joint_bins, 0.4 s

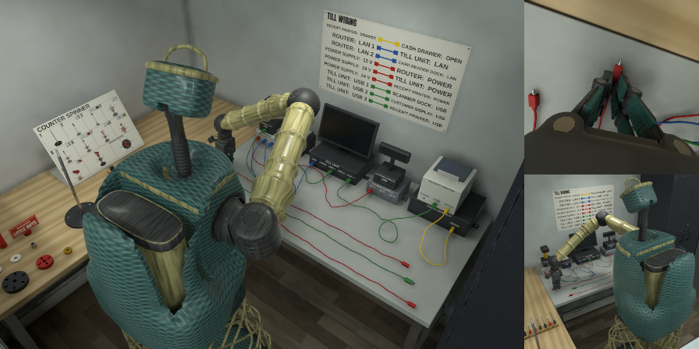R joints 104 -12 58 87 -72 -55 5, 609 334 28, 1 4 -100, 100 -10 1, 11. Torso joints 679. Base. Camera -584 -715 1314, 62 44 -65, 56 -83 -3

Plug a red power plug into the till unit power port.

148 136 136 138 142 120 168 1 128 128 128 128
